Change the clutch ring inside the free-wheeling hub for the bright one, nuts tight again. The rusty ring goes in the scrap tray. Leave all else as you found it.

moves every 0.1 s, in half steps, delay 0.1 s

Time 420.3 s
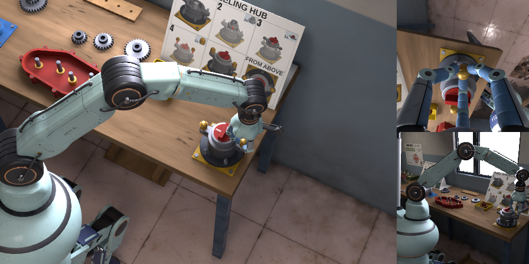C562 R540930468500600500427500431018t500484646i514510647m484510647e460833458

R500496500500442500500t500494500i506502499m495502499
R500498500500404500500t500494500m495502499
R500500500500388500500m497501500
R500500500502386501500m500500501
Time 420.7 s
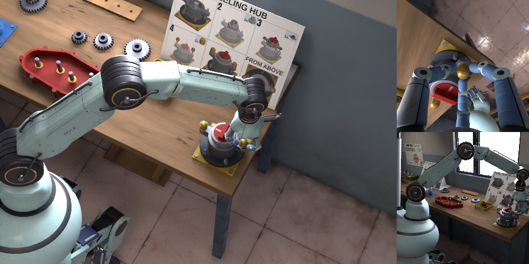C562 R540929468500600500471500404029t500478646i520511646m479512646e460832458

R500500500502386501500
R500500500502386501500i499500500
R500500500500386500500
R500500500501386498500
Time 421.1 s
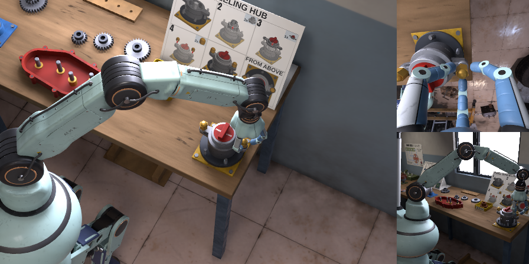C562 R540929468500600500553500415030t500477646i520512646m480512647e460833458

R500500500502384501500
R498500499502382501500t500500501
R500500500502386501500
R500500500502384501500t500499501
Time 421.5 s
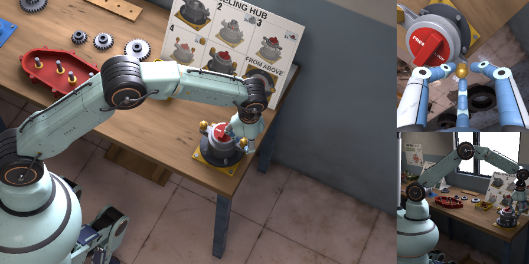C562 R540929468500600500599500486030t500478646i520512646m480511647e460832458

R500500500500386500500
R500500500500384500500
R500500500502386501500
R500500500502386501500
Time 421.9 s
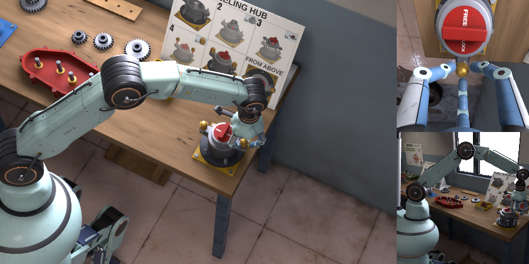C562 R540929468500600500575500566030t500477647i519512646m480511647e460832459

R500500500500384500500
R499500502500384500500
R499500502502386501500
R500500500502384501500i501500501
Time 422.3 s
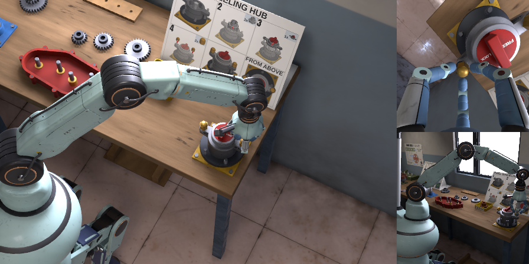C562 R540929468500600500498500600029t500477647i518512646m480511647e460832459

R498502499500386500500i502500501
R498502499501384498500
R500502500502386501500
R500504500502394501500
